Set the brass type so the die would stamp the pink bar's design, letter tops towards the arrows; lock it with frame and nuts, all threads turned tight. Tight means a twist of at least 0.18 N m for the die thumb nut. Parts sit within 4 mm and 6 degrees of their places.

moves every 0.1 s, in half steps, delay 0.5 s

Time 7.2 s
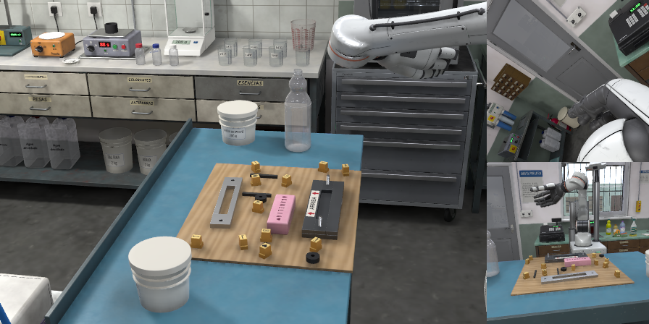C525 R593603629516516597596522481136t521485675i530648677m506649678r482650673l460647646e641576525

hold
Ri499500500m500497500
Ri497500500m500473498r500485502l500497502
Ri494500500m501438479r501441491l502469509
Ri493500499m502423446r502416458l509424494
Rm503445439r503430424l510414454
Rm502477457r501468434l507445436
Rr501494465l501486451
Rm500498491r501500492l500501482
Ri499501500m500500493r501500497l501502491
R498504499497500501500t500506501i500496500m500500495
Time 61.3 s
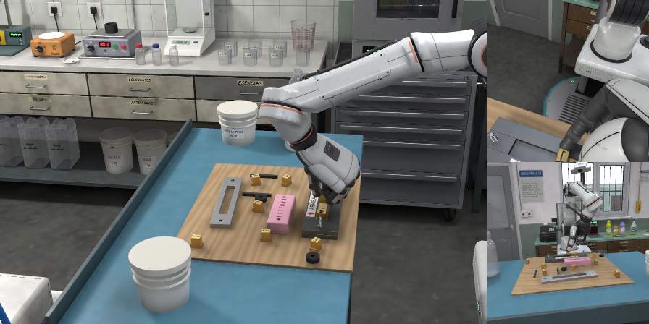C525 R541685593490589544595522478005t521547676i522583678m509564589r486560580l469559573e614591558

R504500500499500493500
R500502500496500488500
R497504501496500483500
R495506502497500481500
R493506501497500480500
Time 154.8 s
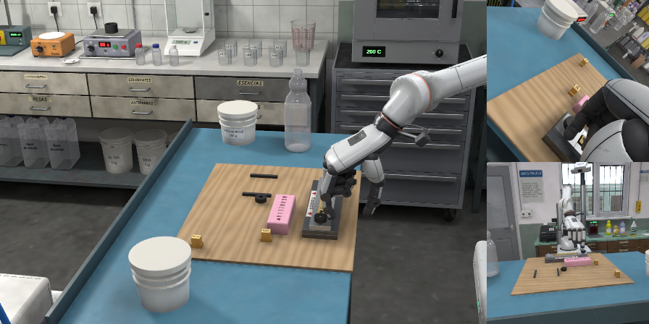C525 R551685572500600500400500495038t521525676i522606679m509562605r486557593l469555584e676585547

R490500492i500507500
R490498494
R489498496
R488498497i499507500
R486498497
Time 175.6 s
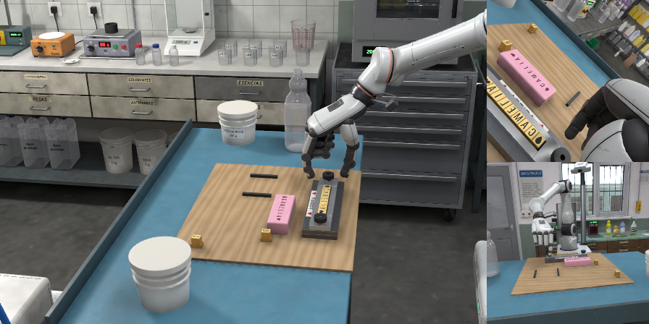C525 R546685622498600500400498495039t521525677i521608678m509562605r486557594l470555584e647582561

R525498508
R525500502i501496500
R526500495i501494500
R524500488i502493500
R520500482
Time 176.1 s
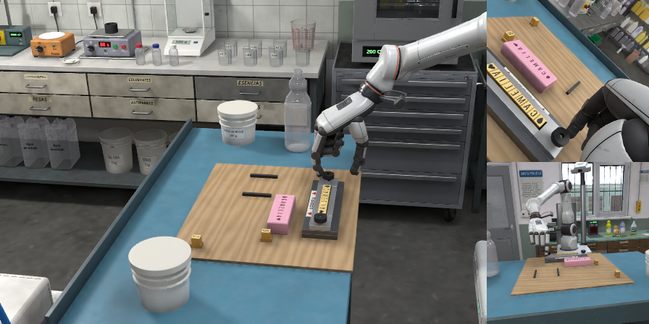C525 R553686627500600499400500495040t521525677i521611678m509562605r486557594l470555584e648582561

R516500476
R511500472
R503500471i501502500
R496500473i501503500
R491500475i501504500
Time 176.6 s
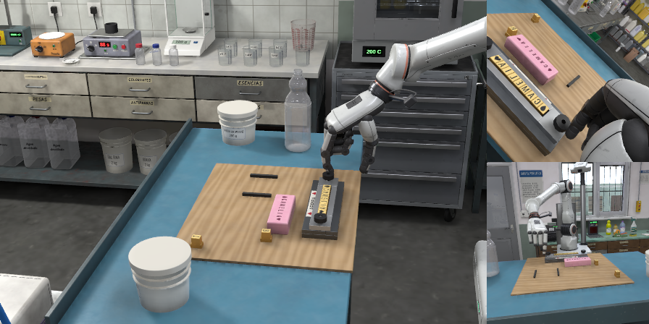C525 R560686627500600500400500496038t521525677i520607678m509562605r486557594l470555584e651582557

R485500479i500505500
R479500483i499506500
R477500488
R477498499i499506501
R476498506i499504501
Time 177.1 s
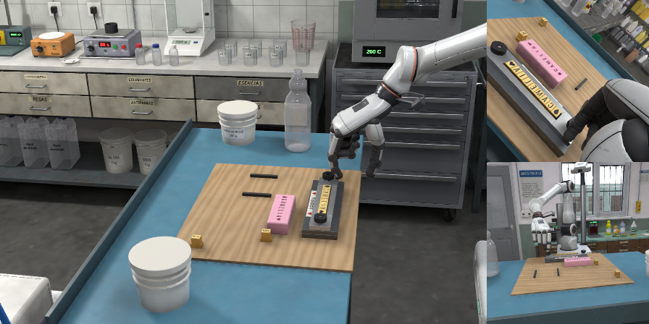C525 R561686620501600500400501495036t521525677i522603678m509562605r486557594l470555584e655582553

R478498511
R481500514
R486500518i499501500
R492500520
R497498523i499500500
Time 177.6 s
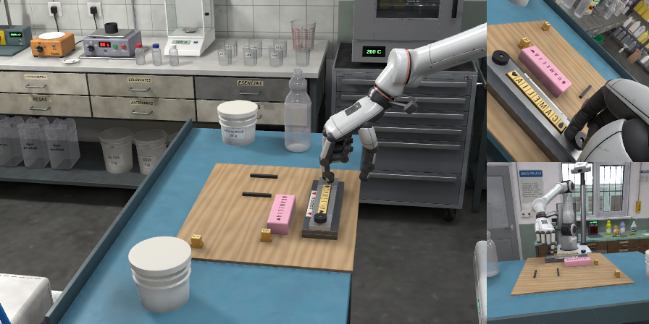C525 R556686617501600500400501495039t521525677i522608678m509562605r486557594l470555584e653582554

R504498523i499499499
R508498523i499498499
R513498520i500497499
R518498514i500497500
R522500509i501496500
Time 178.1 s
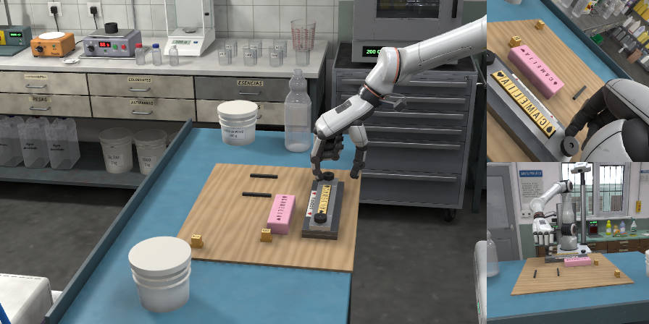C525 R551686622501600499400501495040t521525677i521611678m509562605r486557594l470555584e649582559

R525500503
R526500500i501495500
R525500491i501494500
R524500484i502493500
R518500477
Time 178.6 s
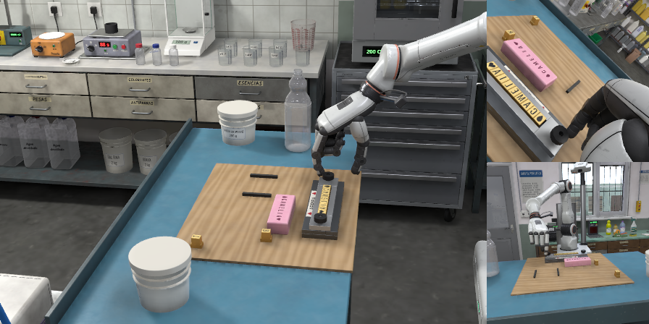C525 R554686627501600499400501495040t521525677i520611678m509562605r486557594l470555584e648582560

R512500475
R505500472i501501500
R500500472i501503500
R493500474i500504501
R487500478i500505501
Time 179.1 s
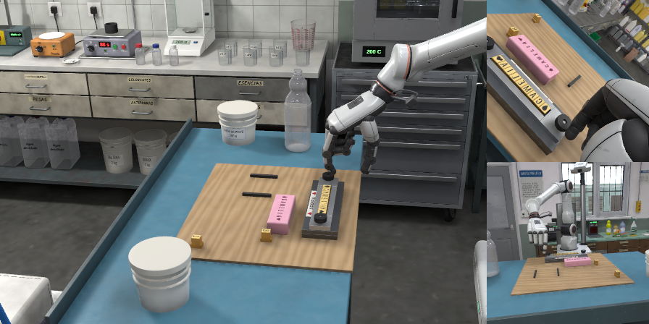C525 R560686626500600500400500496037t521525677i521605678m509562605r486557594l470555584e652582556

R481498484i499505501
R477500488i499507500
R475500497
R475498503i499505500
R477498508i499504500
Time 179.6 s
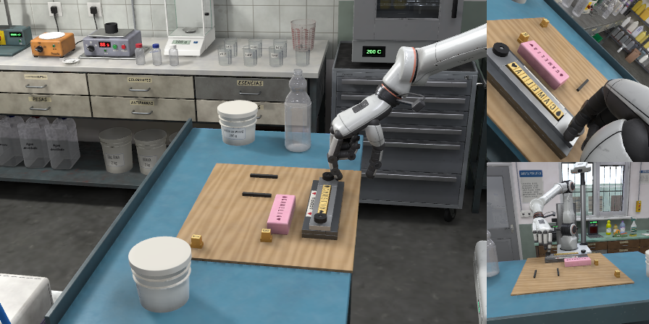C525 R561686620501600500400501495037t521525677i522604678m509562605r486557594l470555584e654582553

R482498512
R486498518
R490500520
R496500522i500498500
R502500522
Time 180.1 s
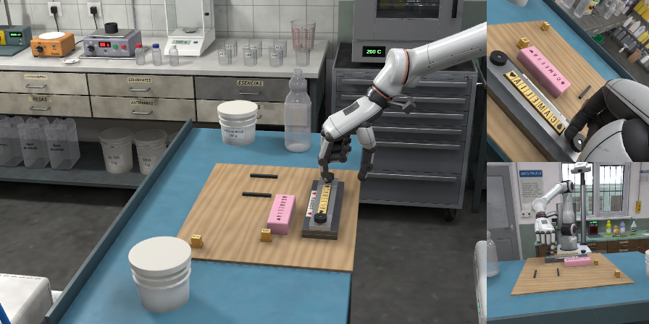C525 R554686618501600499400501495039t521525677i522608678m509562605r486557594l470555584e652582556

R508498523i500497500
R513498520i500497500
R517498516i500496500
R521500513
R526500510i501494500
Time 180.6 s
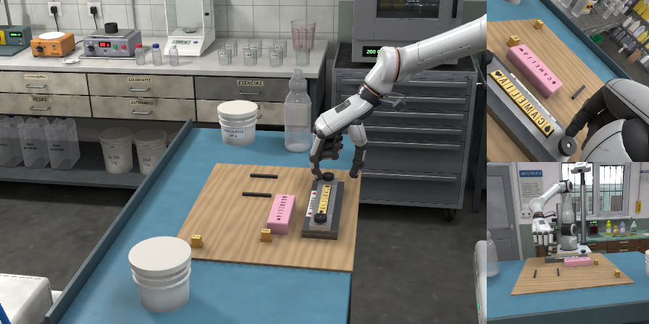C525 R551686622501600499400501495040t521525677i521611678m509562605r486557594l470555584e649582559

R526500506
R517498500i501494500
hold
hold
R500500500
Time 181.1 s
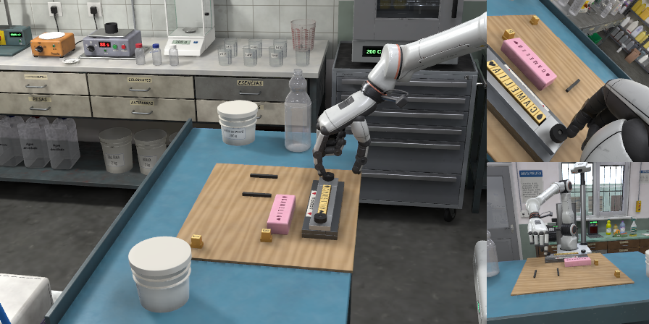C525 R555686628500600499400500495040t521525677i520611678m509562605r486557594l470555584e649582560

R503500499
R509500493i500499499
R517498485
R519498480i501500499
R514500476
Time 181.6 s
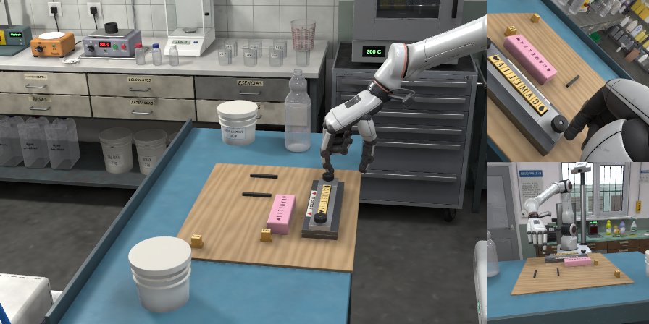C525 R558686629501600499400501495038t521525677i521606678m509562605r486557594l470555584e649582560

R506500474i501502500
R500498472i500503501
R495498474i500504501
R490500477i500505501
R483500483i500506501
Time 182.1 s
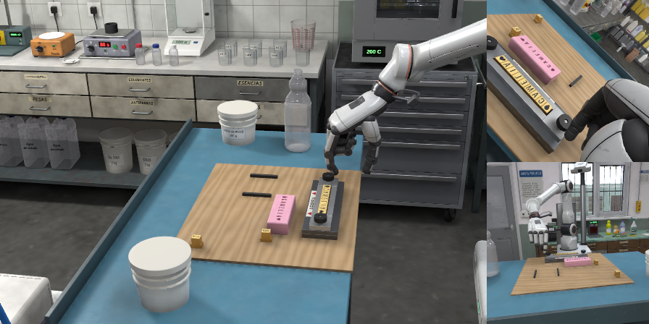C525 R561686626500600500400500495037t521525677i521605677m509562605r486557594l470555584e652582557

R479500487
R477500493i499507501
R475498498
R474498505
R476500506i499502500
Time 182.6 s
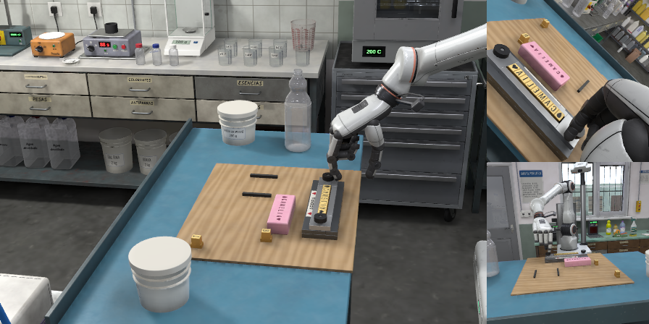C525 R561686619501600500400501495037t521525677i522604678m509562605r486557594l470555584e655582553

R486500503i499501500
R496500500i500498499
Ri500497499
hold
R502498501i500499500
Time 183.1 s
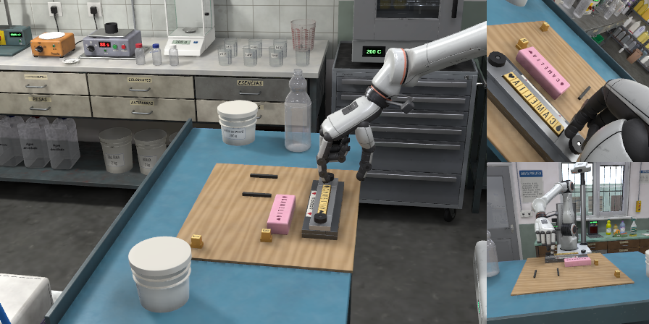C525 R553686618501600500400501495040t521525677i522611679m509562605r486557594l470555584e652582556

R500498504
R497498507
R496500509
R497500512
R497498512
R498498510
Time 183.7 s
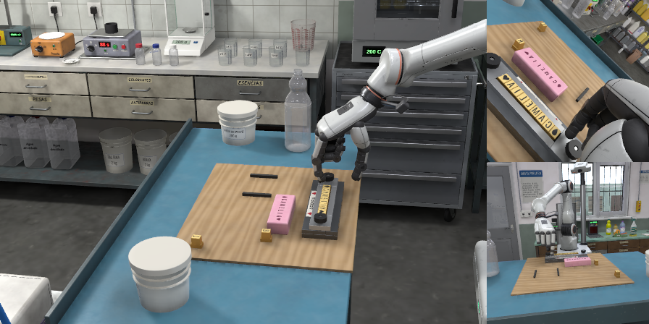C525 R552686619501600500400501495039t521525677i521609678m509562605r486557594l470555584e651582557

R499498513
R501498513
R502500516
R504500517i499499500
R500498496
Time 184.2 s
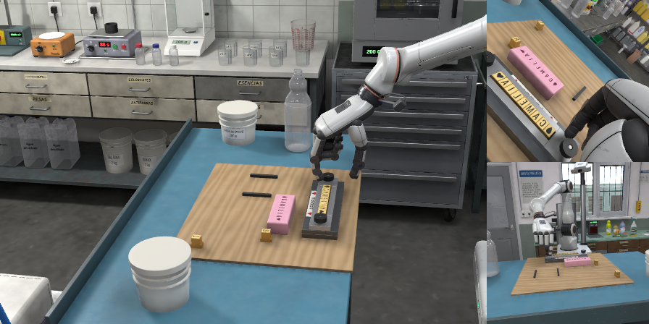C525 R551686621501600499400501495039t521525677i522608678m509562605r486557594l470555584e650582558

Ri499497500
R499498491500500500500i500497500
hold
Ri501497500
Ri501497500
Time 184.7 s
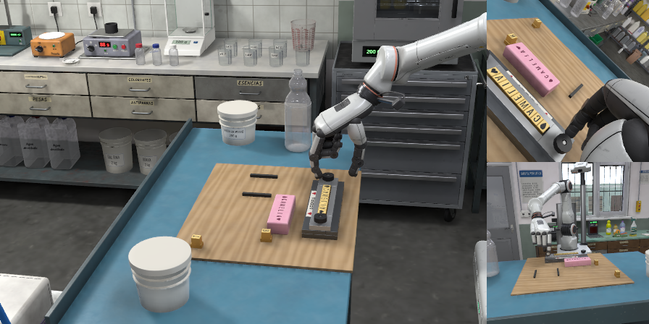C525 R551686623501600499400501495040t521525677i521610678m509562605r486557594l470555584e648582560

R500498500
Ri501497500
R498492499502500501500t500506500i500499500
R496480499
R490486498501500503500
R478508500500500506500i501495499
R476520501t500508498i501487498m500500497r500500497l500501498
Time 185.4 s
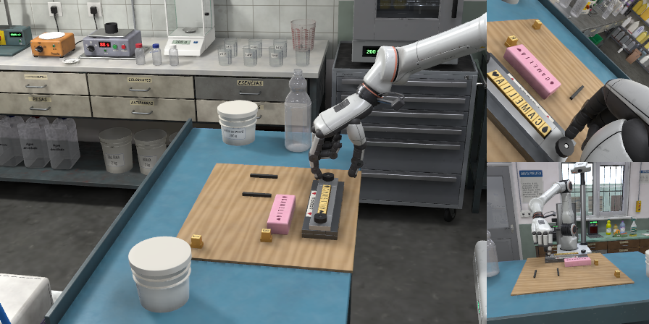C525 R550686622501600499400501495039t521525677i521608678m509562605r486557594l470555584e649582560

R488514502499500504500t500504500i500495500m500500501r499500500l500501500
Ri499498501r500500501l500500501
R503500499t500500501i500499501
Rt500503500i500495500
Rt500504500i500494500
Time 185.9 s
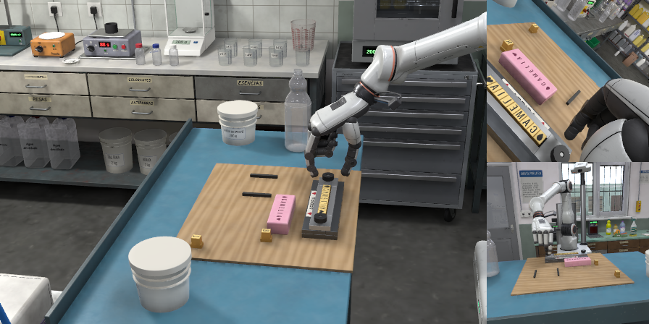C525 R546686622498600500400498495029t521532676i522602677m509562604r486557593l470555584e647582561

Rt500504500i500495500
Rt500504500i500495500
Rt500504500i500494500
Rt500504500i500494500
Rt500504500i500494500
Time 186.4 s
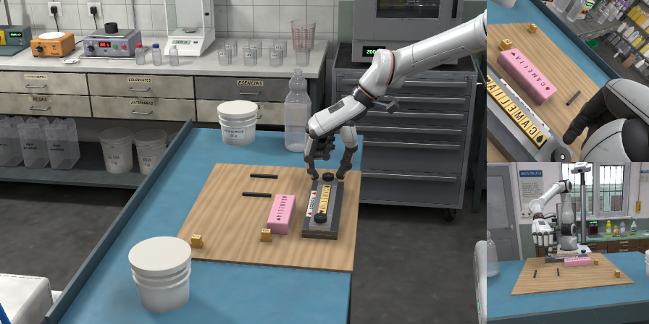C525 R546686622497600499400497495021t521537676i522597678m509562606r486557594l469555585e647582561

Rt500499500i501494500
Rt500507498i501491497m500500498r500500499l501500499
Rt501518495i502482494m500499495r500500496l501501496
Rt502528491i504474490
R502498501500508500500m500500495r500500496l501501496
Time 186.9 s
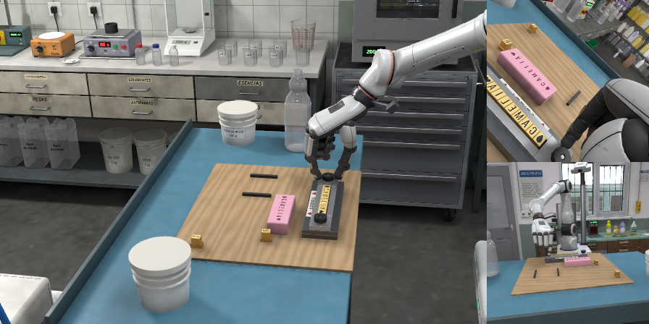C525 R546686622497600499400497495013t522541677i522589679m509562606r486557594l469555585e647582561

R502498501500520500500t503528491i505474490m500500495r500500496l501501496
R500498500502528501500r500500496
R500498500502532501500i504473490m500500496r500501496l500501497
R503498499500532500500i503474490m500500496r500501496l500501497
R502498501500532500500
R502498501502532501500t508527492m500500496r499501496l500501497
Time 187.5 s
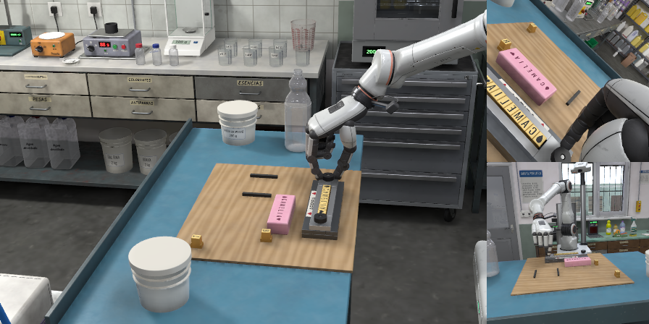C525 R546686623497600499400497499010t521543676i522587678m509562600r486557589l470556580e648582560

R504498501502532501500
R504498501501532498500i504475491m500501496r499501497l500501497
R503500503501534498500
R503500503502532501500t509527492m500502498r500502498l500501499
R504498501502532501500
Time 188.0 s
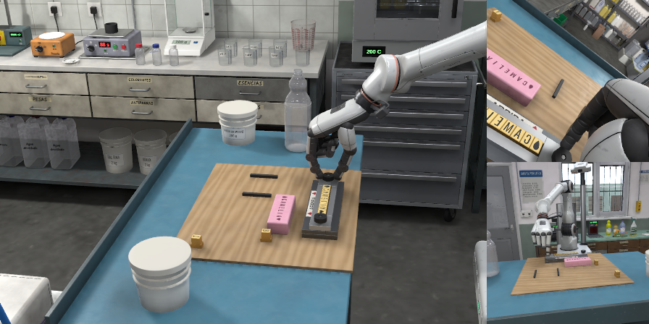C525 R546686622497600500404497529009t517543676i522586678m510562594r486558583l470558575e653582555

R504500501501528498500t512527491r500502499
R505500504501520498500
R502498501500496500500t516527491
hold
Rt518528491i503477491
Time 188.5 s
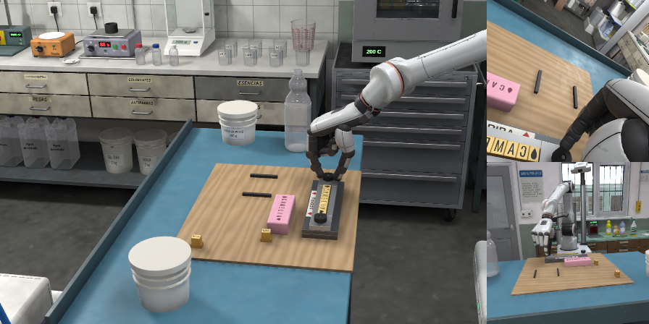C525 R546686622497600501415497553010t516544676i523586678m510563589r486559580l469559572e656582553

hold
hold
Rt514521494i502483494
Rt505507499i501494499
Rt500499500i500501500
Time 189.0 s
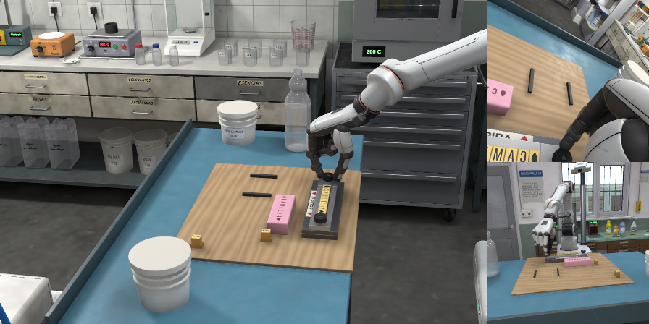C525 R545686622498600502419497559010t514543676i523585678m510564589r486561579l469560572e656582553

Ri500501500
Rt500498500i499502500
Rt500498500i499502500
Rt502495500i499505500m500499502r500499502l500499502
Rt504497501i499506500m499501505l500500504
Rt505498501m499500507r500497509l500498505
Rt505500500m500496508r500498506l501497508
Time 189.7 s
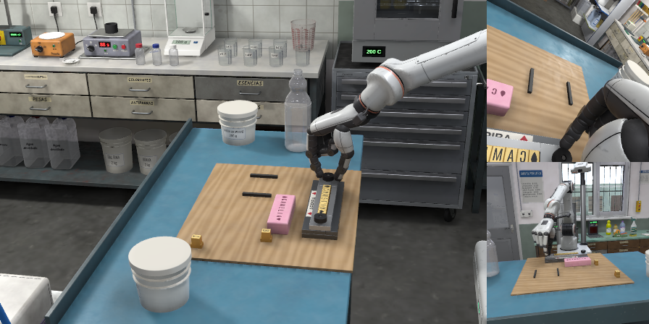C525 R545686622498600501420497560013t514541676i523588678m510564589r486561579l469560572e656582553

Rt503499500i499502500m500498509l501498505
R502490501t502493500i499507500r500500503
R502478501t501489500i499511500m499502505l501500502
R503460499501500503500i500509500m500500503r500500503
R501444498502500505500m500500503r500500503l500500502
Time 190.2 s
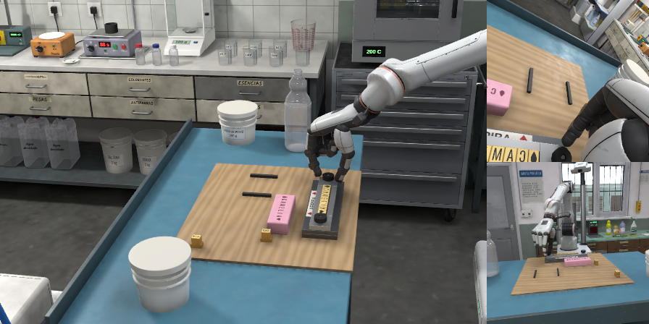C525 R546686622498600501420497560020t519538677i522595678m509563596r486558587l469557578e656582553

R503430497505500509500r500500503l500499502
R505422498509500514500r500500503
R505422498510500517500l501499501
R505428498509500514500
R503444499505500509500
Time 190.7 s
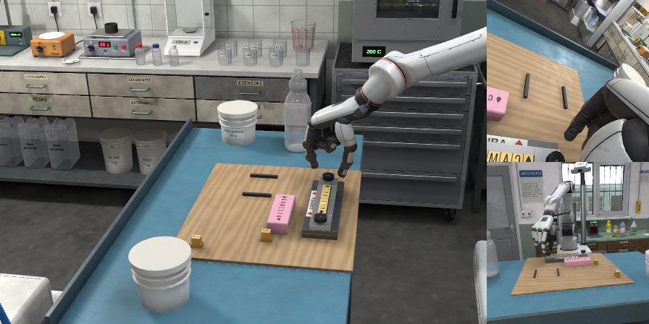C525 R546680622496600502420496560035t521528677i521606678m509562604r486558590l470556582e658582551

R502460501502500505500
R500480500
R500494500
hold
hold
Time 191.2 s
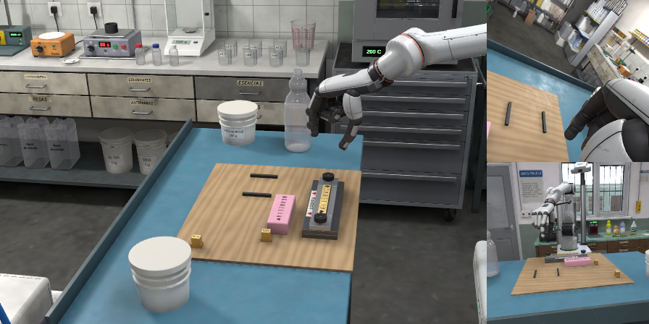C525 R546659622483598511422480559036t521527676i521607678m509562605r486558593l470555584e671584543

hold
hold
hold
hold
hold
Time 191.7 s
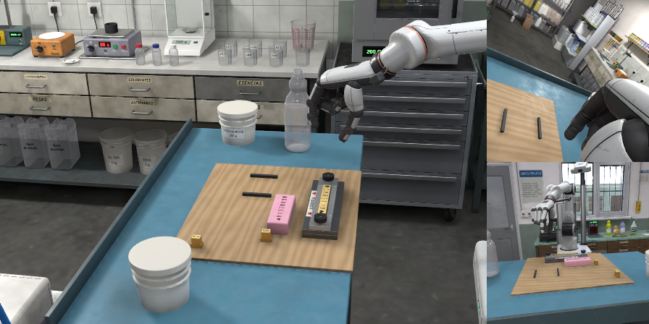C525 R546656622482598511422479559036t521527676i521607678m509562605r486558593l470555584e671585543

hold
hold
hold
hold
hold
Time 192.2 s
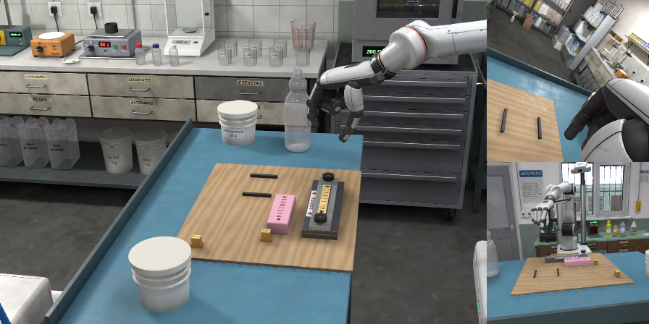C525 R546656622482598511422479559036t521527676i521607678m509562605r486558593l470555584e671585543

done
